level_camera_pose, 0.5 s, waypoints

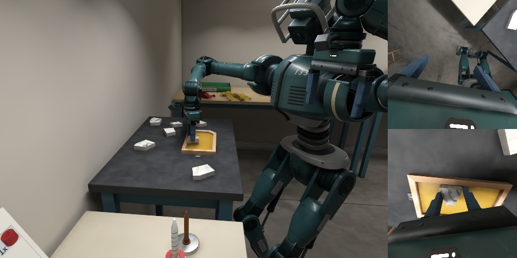R -8 402 1025, 0 100 0, -23 0 97, 49. L 312 136 545, 0 100 0, -37 0 93, 110. Base. Camera 444, 0 34 94, 100 -1 0
R498601506500600500477500597049 L578534386500600500463500593110 B500500500

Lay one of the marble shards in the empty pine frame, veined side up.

R498602506500600500477500597046
